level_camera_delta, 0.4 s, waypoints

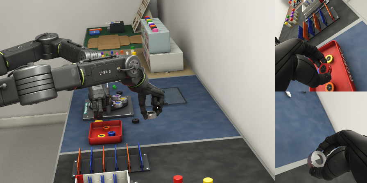R 6 490 1351, 0 100 0, 74 0 67, 29, tips 13 18 105, 20 60 105, 4 59 105, -8 36 47, -18 35 43. L -178 532 1488, 0 100 0, -29 0 96, 18, tips 13 -24 104, 20 -54 105, 5 -55 105, -9 -35 47, -18 -35 42. Base. Camera 604, -2 29 96, 100 7 0

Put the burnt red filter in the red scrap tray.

R500500500500500500484t502520495i498489497m500492498r500500500l501499501 L499545499500500500485t500486496i499507498m500506498r500500500l500500500 B500500500
